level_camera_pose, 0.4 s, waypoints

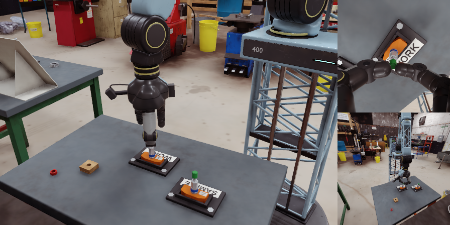R -54 420 668, 1 100 -1, -6 1 100, 5, tips 0 -16 158, 30 108 170, 0 12 160, -30 95 176. Camera 1353, -1 46 89, 100 2 0
R487605417501600499494501600005t500500500i500500500m500500500r500500500

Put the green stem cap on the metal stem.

R487605417500600499573501568000t500505497i500500499m500492496
